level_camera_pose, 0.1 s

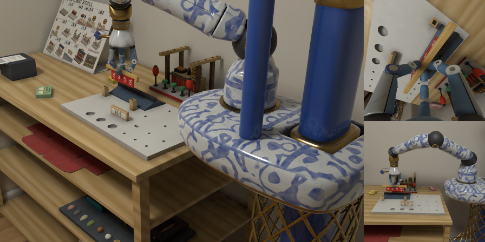R -198 514 1490, 0 100 0, 74 0 68, 14, tips 0 -16 146, 12 8 145, -12 7 146. Base. Camera 647, 1 43 90, 100 -1 0
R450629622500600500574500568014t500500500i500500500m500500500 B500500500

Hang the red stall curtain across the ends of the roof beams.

R458619627500600500573500568000t500507496i499496498m502495498
